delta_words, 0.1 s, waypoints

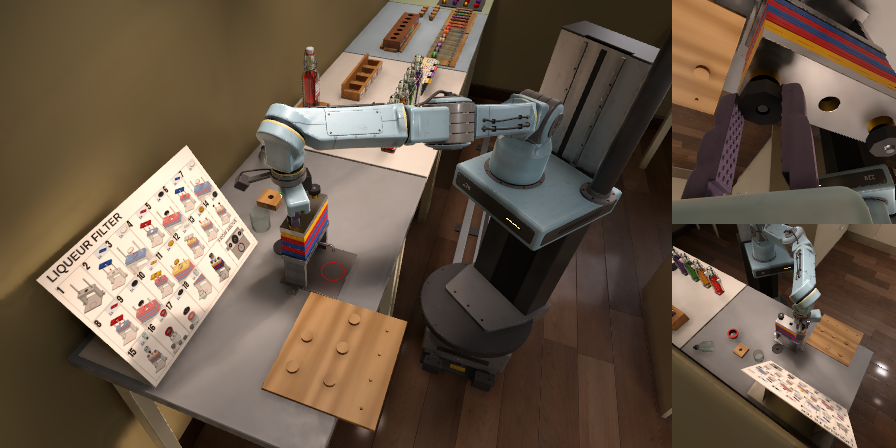R -84 626 693, 1 100 0, -32 0 95, 27. Base. Camera 1689, 1 69 72, 100 -1 0

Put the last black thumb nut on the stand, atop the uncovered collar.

R right 2 down 2 away 1 ccw 1 open 10 B500500500
